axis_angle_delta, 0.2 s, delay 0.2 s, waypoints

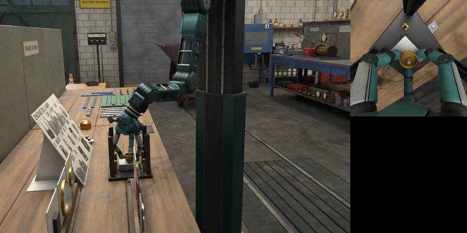R 486 1 72, -4 -9 -99, -93 38 0, 39, tips 0 -28 152, 24 14 152, -25 14 152. Base. Camera 1306 969 517, -73 -65 -23, -66 75 -1

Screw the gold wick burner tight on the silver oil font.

position: 0.1 0.0 0.0; rotation: -0.01 0.00 -1.00 43.3; gripper: 2.0; thumb: 0.0 0.9 -0.3; index: -1.1 -0.7 -0.4; middle: 1.2 -0.6 -0.4
